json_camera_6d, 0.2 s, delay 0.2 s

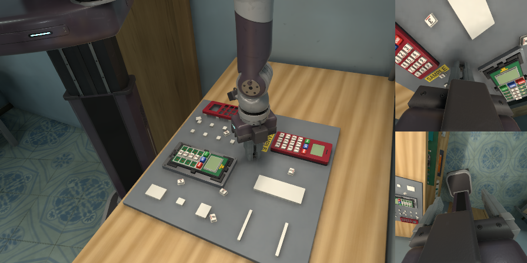R -462 1 511, 12 73 67, -99 9 9, 94. L 142 55 728, 11 73 67, -96 25 -11, 11. Base. Camera 572, -12 -73 -67
{"right": {"position": [-0.462, 0.001, 0.511], "rotation": [-0.005, 0.675, -0.738, -0.993, 0.085, 0.085], "gripper": 0.094}, "left": {"position": [0.142, 0.055, 0.728], "rotation": [0.253, 0.630, -0.734, -0.961, 0.253, -0.113], "gripper": 0.011}, "base": [0.000, 0.000, 0.000]}

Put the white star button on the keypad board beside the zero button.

{"right": {"position": [-0.463, 0.001, 0.511], "rotation": [-0.006, 0.674, -0.738, -0.993, 0.086, 0.086], "gripper": 0.094}, "left": {"position": [0.142, 0.053, 0.725], "rotation": [0.252, 0.629, -0.735, -0.961, 0.255, -0.112], "gripper": 0.008}, "base": [0.000, 0.000, 0.000]}
